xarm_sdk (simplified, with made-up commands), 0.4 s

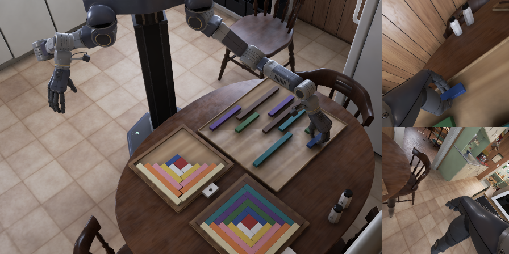R 332 -400 264, 0 0 -100, 88 -48 0, 96, tips 15 -12 123, 21 106 124, 4 106 125, -13 107 122, -28 104 102. L 596 600 26, 0 0 -100, -86 -51 0, 18, tips 15 -30 124, 23 -63 126, 6 -64 125, -10 -40 62, -21 -40 56. Base. Camera 1575 -97 1434, -64 10 -76, 21 98 -5
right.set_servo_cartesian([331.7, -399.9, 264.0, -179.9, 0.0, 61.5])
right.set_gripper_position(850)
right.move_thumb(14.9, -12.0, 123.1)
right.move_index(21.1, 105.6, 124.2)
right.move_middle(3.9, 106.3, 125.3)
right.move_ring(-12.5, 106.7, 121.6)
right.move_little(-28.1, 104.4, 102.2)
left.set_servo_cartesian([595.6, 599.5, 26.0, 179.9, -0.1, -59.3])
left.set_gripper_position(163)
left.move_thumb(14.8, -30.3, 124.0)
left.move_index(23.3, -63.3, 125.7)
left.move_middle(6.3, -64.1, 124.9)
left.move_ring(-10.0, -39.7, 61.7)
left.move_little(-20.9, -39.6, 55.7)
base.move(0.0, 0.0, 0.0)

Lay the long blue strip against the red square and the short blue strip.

right.set_servo_cartesian([331.7, -400.0, 264.0, -179.9, 0.0, 61.5])
left.set_servo_cartesian([595.6, 599.5, 31.0, 179.8, -0.1, -59.3])
left.set_gripper_position(31)
left.move_thumb(17.1, -48.5, 118.2)
left.move_index(22.3, -51.4, 121.7)
left.move_middle(6.1, -55.3, 121.8)
left.move_ring(-9.9, -40.8, 57.7)
left.move_little(-21.0, -40.1, 52.7)
base.move(0.0, -0.1, 0.0)
